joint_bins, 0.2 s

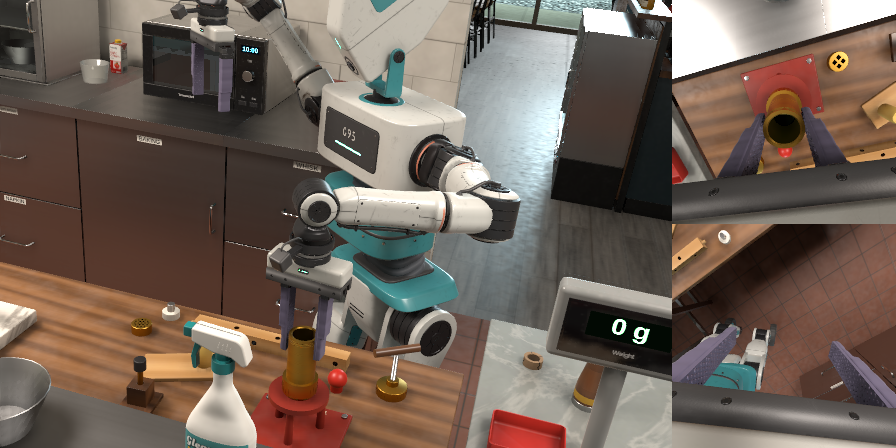R joints -20 139 53 96 139 -102 43, 366 -246 404, 0 0 -100, 0 -100 0, 128. L joints 108 60 -102 82 -82 95 -125, 500 411 179, 0 0 -100, 55 -83 0, 48. Torso joints 395. Camera 1077 1268 885, -53 -73 -42, -83 55 9

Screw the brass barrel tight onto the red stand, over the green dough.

128 128 128 128 128 128 128 255 124 128 134 128 126 130 43 77 128
